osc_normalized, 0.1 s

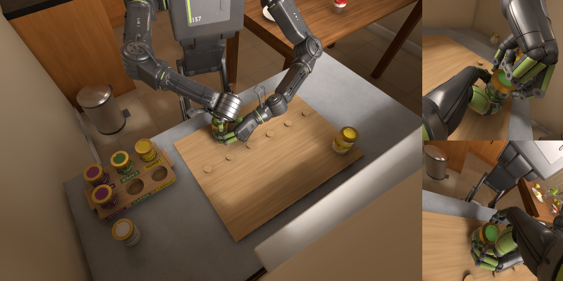R 442 -46 948, -1 1 -100, -99 11 1, 54, tips 15 12 124, 24 81 126, 6 82 126, -10 40 66, -21 39 60. L 444 -40 893, -44 -75 -49, -86 51 -1, 51, tips 15 -14 124, 24 -81 125, 6 -80 125, -10 -43 56, -22 -42 51. Base. Camera 979 -170 1650, -55 9 -83, 22 97 -4

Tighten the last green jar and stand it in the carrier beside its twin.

[0.001, -0.002, -0.001, 0.000, 0.000, 0.000, 0.22, 0.006, 0.078, -0.018, -0.008, -0.036, 0.000, 0.000, -0.037, -0.006, 0.000, -0.006, -0.006, 0.000, 0.000, 0.000, 0.000, 0.000, 0.000, 0.000, 0.000, 0.000, 0.25, 0.000, 0.000, 0.000, 0.000, 0.000, 0.000, 0.000, 0.000, 0.000, 0.000, 0.000, 0.000, 0.000, 0.000, 0.000, 0.000, 0.000, 0.000]
